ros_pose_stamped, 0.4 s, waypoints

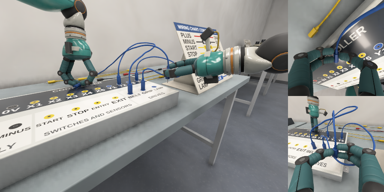R 565 -70 908, 57 78 -26, 82 -58 3, 7, tips 0 -13 130, 12 10 131, -12 11 131. L 589 220 853, -22 3 -98, -15 -99 1, 10, tips 0 15 129, 12 -12 130, -12 -12 131. Base. Head 0 23. Camera 193 0 985, 92 0 -39, 0 -100 0
right_pose: {position: {x: 0.5647, y: -0.0697, z: 0.9084}, orientation: {x: -0.700, y: -0.372, z: -0.547, w: 0.269}}
right_gripper: {position: 0.0066}
right_thumb: {thumb_x: 0.0000, thumb_y: -0.0133, thumb_z: 0.1297}
right_index: {index_x: 0.0115, index_y: 0.0097, index_z: 0.1311}
right_middle: {middle_x: -0.0115, middle_y: 0.0111, middle_z: 0.1311}
left_pose: {position: {x: 0.5887, y: 0.2201, z: 0.8532}, orientation: {x: -0.991, y: 0.075, z: 0.109, w: 0.005}}
left_gripper: {position: 0.0096}
left_thumb: {thumb_x: 0.0000, thumb_y: 0.0147, thumb_z: 0.1293}
left_index: {index_x: 0.0115, index_y: -0.0124, index_z: 0.1300}
left_middle: {middle_x: -0.0115, middle_y: -0.0115, middle_z: 0.1307}
base: {forward: 0.0000, left: 0.0000, turn_left: 0.000}
head: {pan: 0.001, tilt: 0.401}

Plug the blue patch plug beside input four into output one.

right_gripper: {position: 0.0000}
right_thumb: {thumb_x: 0.0000, thumb_y: 0.0005, thumb_z: 0.1207}
right_index: {index_x: 0.0115, index_y: -0.0015, index_z: 0.1239}
right_middle: {middle_x: -0.0115, middle_y: -0.0023, middle_z: 0.1235}
left_pose: {position: {x: 0.5888, y: 0.2200, z: 0.8532}, orientation: {x: -0.991, y: 0.075, z: 0.109, w: 0.005}}
left_gripper: {position: 0.0076}
left_thumb: {thumb_x: 0.0000, thumb_y: 0.0157, thumb_z: 0.1293}
left_index: {index_x: 0.0115, index_y: -0.0054, index_z: 0.1303}
left_middle: {middle_x: -0.0115, middle_y: -0.0126, middle_z: 0.1307}
base: {forward: -0.0001, left: -0.0001, turn_left: 0.000}
